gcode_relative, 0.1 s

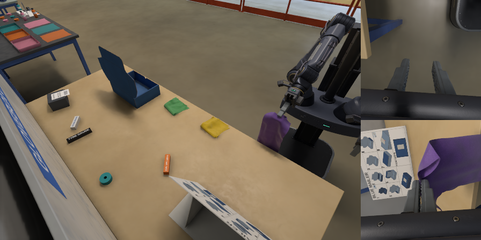R 557 -145 1001, 84 -9 -54, -53 6 -84, 2. L 486 178 912, 0 0 -100, -100 9 0, 36. Base. Camera 1358 -26 1675, -52 -49 -70, -64 76 -6

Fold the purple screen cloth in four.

T1 G91 G1 X7.7 Y-0.9 Z-0.9 A0.0 B0.0 C0.0 S0.0
